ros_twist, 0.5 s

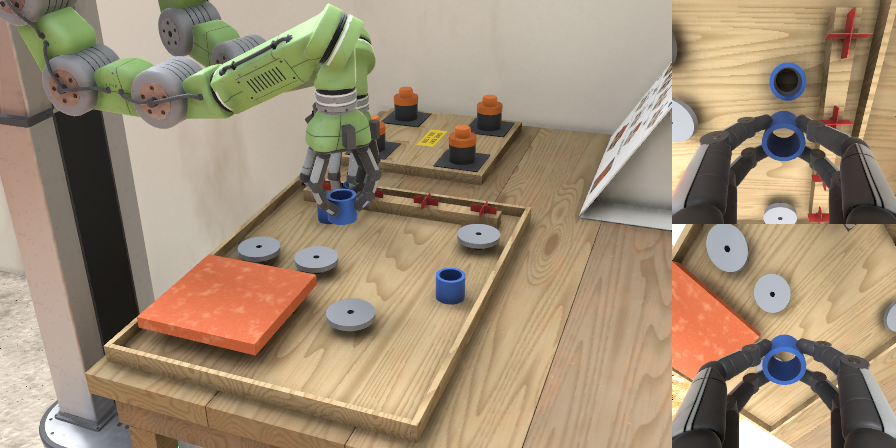R 616 -197 967, 0 0 -100, 70 72 0, 25, tips 19 -20 146, 18 21 145, -18 20 146, -18 -20 145. L 546 16 883, 0 0 -100, 3 100 0, 24, tips 19 19 146, 18 -21 146, -18 -21 146, -18 20 146. Base. Camera 1104 -1231 1515, -39 80 -46, 91 41 -5

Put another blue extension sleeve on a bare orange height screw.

right_twist: {linear: {x: -0.028, y: 0.151, z: -0.001}, angular: {x: 0.00, y: 0.00, z: 0.61}}
right_gripper: {position: 0.010}
right_thumb: {thumb_x: 0.000, thumb_y: 0.000, thumb_z: 0.000}
right_index: {index_x: 0.002, index_y: 0.000, index_z: 0.000}
right_middle: {middle_x: 0.002, middle_y: 0.000, middle_z: 0.000}
right_ring: {ring_x: 0.002, ring_y: 0.000, ring_z: 0.000}
left_twist: {linear: {x: 0.055, y: 0.114, z: 0.145}, angular: {x: 0.00, y: 0.01, z: -0.09}}
left_gripper: {position: 0.009}
left_thumb: {thumb_x: 0.000, thumb_y: 0.000, thumb_z: 0.000}
left_index: {index_x: 0.000, index_y: 0.000, index_z: 0.000}
left_middle: {middle_x: 0.000, middle_y: 0.000, middle_z: 0.000}
left_ring: {ring_x: 0.000, ring_y: 0.000, ring_z: 0.000}
cmd_vel: {linear: {x: 0.000, y: 0.000}, angular: {z: 0.000}}
